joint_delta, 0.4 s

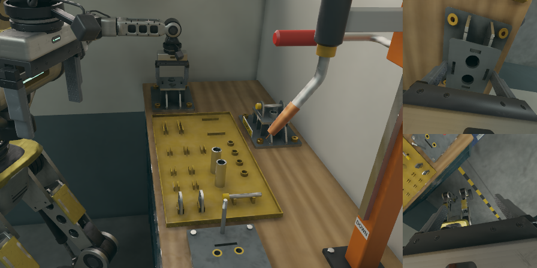R joints -11 139 39 97 142 -99 34, 350 -256 396, 0 0 -100, 0 -100 0, 110. L joints 103 112 -103 87 85 -89 -90, 214 640 74, 0 -1 -100, -91 -41 0, 96. Torso joints 343. Base. Camera 683 -681 653, -22 84 -50, 96 27 4

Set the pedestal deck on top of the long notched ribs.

R500499500501500500500500 L520502484500492498499490 B500500500
